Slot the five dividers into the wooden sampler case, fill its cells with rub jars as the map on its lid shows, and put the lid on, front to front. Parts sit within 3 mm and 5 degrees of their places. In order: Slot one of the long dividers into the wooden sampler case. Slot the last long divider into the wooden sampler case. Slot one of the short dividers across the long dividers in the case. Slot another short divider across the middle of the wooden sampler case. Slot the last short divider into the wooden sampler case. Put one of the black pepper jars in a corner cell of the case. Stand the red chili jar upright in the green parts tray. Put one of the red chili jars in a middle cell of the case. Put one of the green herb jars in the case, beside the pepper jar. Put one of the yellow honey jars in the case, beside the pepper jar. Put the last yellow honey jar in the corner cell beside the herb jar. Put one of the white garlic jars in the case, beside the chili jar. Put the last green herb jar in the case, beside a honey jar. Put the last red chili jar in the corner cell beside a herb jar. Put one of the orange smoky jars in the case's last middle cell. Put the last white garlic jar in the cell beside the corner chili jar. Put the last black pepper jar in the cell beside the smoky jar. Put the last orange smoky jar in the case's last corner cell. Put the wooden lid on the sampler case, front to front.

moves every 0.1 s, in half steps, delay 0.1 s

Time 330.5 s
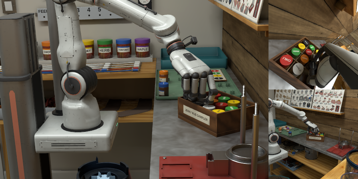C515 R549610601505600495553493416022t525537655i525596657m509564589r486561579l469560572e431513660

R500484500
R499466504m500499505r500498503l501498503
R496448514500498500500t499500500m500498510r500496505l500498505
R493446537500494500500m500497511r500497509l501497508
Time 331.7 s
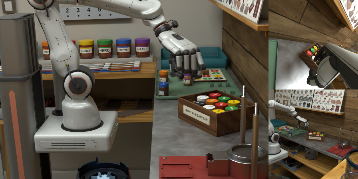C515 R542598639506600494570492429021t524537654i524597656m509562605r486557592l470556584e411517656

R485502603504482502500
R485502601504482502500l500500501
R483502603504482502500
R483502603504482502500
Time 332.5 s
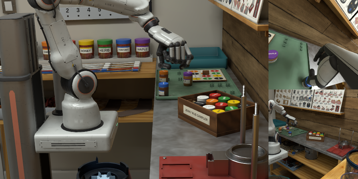C515 R535598687507600495586492450021t524537654i524597656m509562605r486557594l469556585e417516642

R485502605504482502500
R483500601504482502500
R485500601504480502500
R485502601504482502500
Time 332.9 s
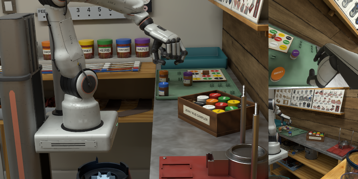C515 R531598707507600496592492461021t524537654i524597656m509562605r486557594l469556585e425515643

R486502599504482502500
R486504593504484502500
R488508581502486502500
R491516559502488500500
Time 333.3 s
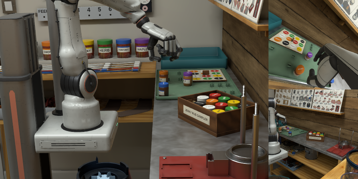C515 R528599730506600497596493473021t524537654i524597656m509562605r486557594l469556585e435513652

R495526536
R498528516504496501500
R499522504
R500512498
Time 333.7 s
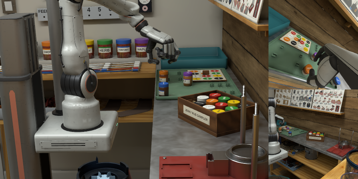C515 R527604735506600498597493476021t524537654i524597656m509562605r486557594l469556585e437512655

hold
hold
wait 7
R499498496
hold
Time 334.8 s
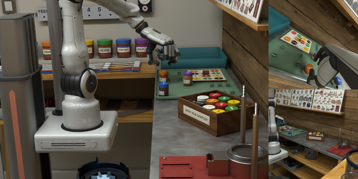C515 R527605735506600498597494476021t524537654i524597656m509562605r486557594l469556585e437512655

hold
hold
R500508500t500497500i500502500
R500516500
R500526498
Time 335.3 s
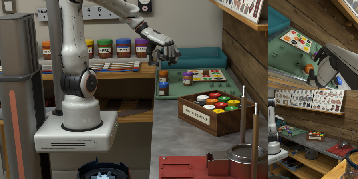C515 R527607735506600498597494476024t524535654i524598656m509562605r486557594l469556585e438512655

R500528498
R498524498
R498514498
hold
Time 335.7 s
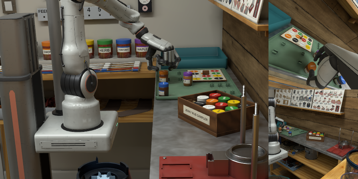C515 R527613735506600498597494476025t524534654i524598656m509562605r486557594l469556585e439512657

R500500498
hold
hold
R500500498t500507500i500495500
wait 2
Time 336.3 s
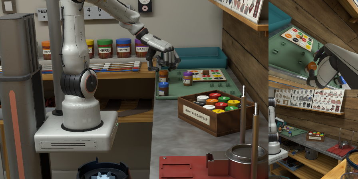C515 R527613735506600498597494476019t524539654i524595656m509562605r486557594l469556585e439512657

R498500498t500498500i500499500
Rt501501499i501496499m500500499r500500499l501500498
Rm500500497r500500497l501500497
Rt500503499m500500496
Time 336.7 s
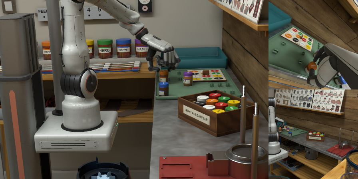C515 R527613735506600498597494476019t524538654i524595656m509562604r486557592l470556583e439512657

Ri500496499r500500497l500500498
Rt500504499
R500498498t500505499i500495498m500500498r500501498l500501498
R500496498i501494498
R500494498
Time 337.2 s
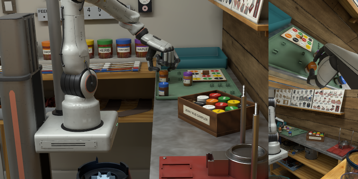C515 R527613735506600498597494476019t524538655i524594656m509562600r486558589l470557580e439512657

R500488498t500507498i501493498m500500498r499500498l501500499
R500482498
Rt501509497i501492497m500500498r500501498l500500498
R498494498i501491496m500501496r500501497l500501497
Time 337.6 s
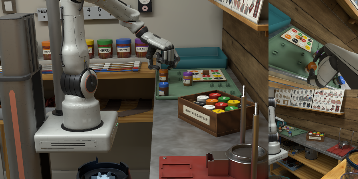C515 R527610735506600498597494476019t524538655i524594657m509562598r486558587l470557579e438512656

Rt501510497i502490496m500500496r500501496l500501497
Rm500500496l501501497
Rt501511496i502489495m500500498r500501498
Rt501512496
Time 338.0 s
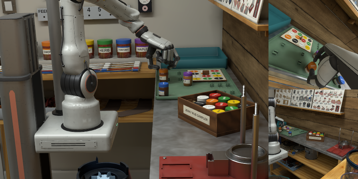C515 R527610735506600498597494476019t524538655i524594657m509562593r486559583l470558575e438512656

Ri502488495
Rt501513495m500500501
R500496498t501514495i502487495
R500486498i502486494
R500472498t501515495
R500450498
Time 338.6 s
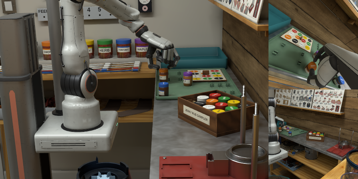C515 R527609735506600498597494476019t524538655i524594657m509563594r486559583l470558575e438512656

R501432494t502516494i503485493m500500499
R505424478
R513430457500502502500t502517493i503483493m500501498r499501499l500500499
R523456428501500504500
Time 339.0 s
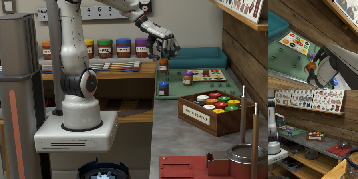C515 R528594732506600499597494476019t524539655i524594657m509563593r486559583l470558575e434513650

R530482407t502519493i503482492r500501498
R533494395500500502500
R533498397t502520492i503481491m500500499l500501499
R533500395500500502500
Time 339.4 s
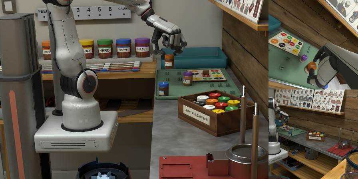C515 R535590712503600500597497477019t524539656i524594657m509564592r486560582l469558574e423515644

R534500393t502521491i504480490m500500498r499500499
R532498393498502502500
R527498395498502502500
R523500394500500500500t502522490i503479489m500500499r500501498l501500499
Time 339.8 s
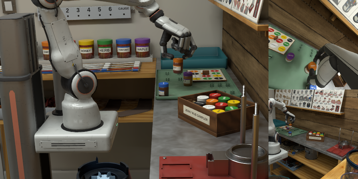C515 R542590690500600500597500477019t524539655i525594657m509564590r485560581l469559573e415516647

R518500391500500500500
R514500391500502500500
R512500391500502502500
R508498392500500502500
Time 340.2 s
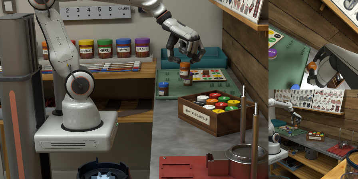C515 R546590666499600502597502477019t524539655i524594657m509564589r486561580l469559572e411517655

R504498390500500502500
R500500389500502502500
R498500391502502502500
R495498393
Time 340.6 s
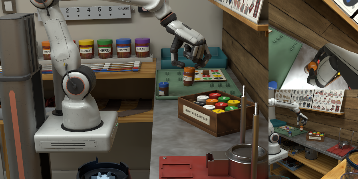C515 R547590642497600504597504477019t524539655i524594657m509564589r486561580l469559572e415516663

R493500394500500502500
R494500404502500502500
R494500419
R496502435500500502500
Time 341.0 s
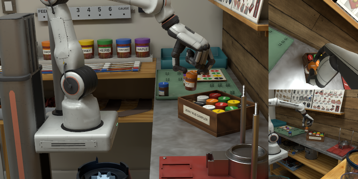C515 R546590621496600507597506478019t524539655i524594657m509564589r486561580l469559572e424514665

R496502451
R498504469
R498506486
R499504494
